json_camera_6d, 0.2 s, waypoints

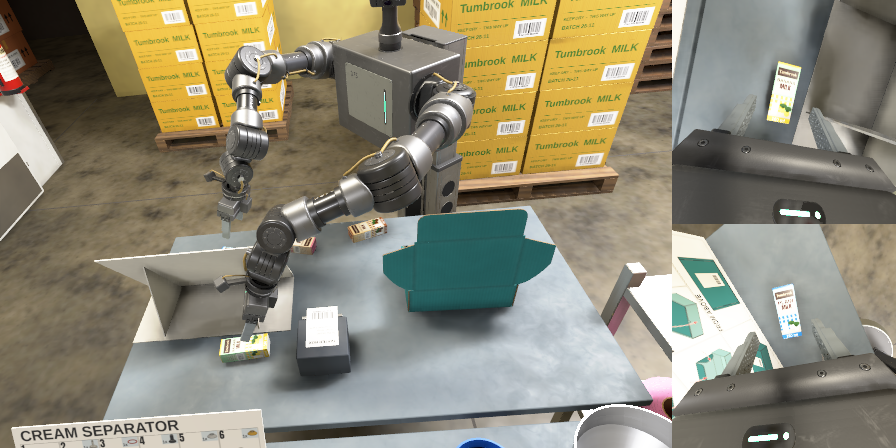R -296 3 1224, -21 70 68, 27 -63 73, 74. L -208 228 996, -33 75 57, -10 -63 77, 74. Base. Camera 1685, -9 -77 -63
{"right": {"position": [-0.296, 0.003, 1.224], "rotation": [-0.942, -0.332, 0.054, 0.265, -0.633, 0.727], "gripper": 0.074}, "left": {"position": [-0.208, 0.228, 0.996], "rotation": [-0.938, -0.203, -0.282, -0.096, -0.628, 0.772], "gripper": 0.074}, "base": [0.000, 0.000, 0.000]}

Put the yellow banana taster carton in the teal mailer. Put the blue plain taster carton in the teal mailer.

{"right": {"position": [-0.294, 0.027, 1.244], "rotation": [-0.941, -0.333, 0.054, 0.265, -0.632, 0.728], "gripper": 0.074}, "left": {"position": [-0.208, 0.228, 0.996], "rotation": [-0.938, -0.203, -0.281, -0.095, -0.628, 0.772], "gripper": 0.074}, "base": [0.000, 0.000, 0.000]}
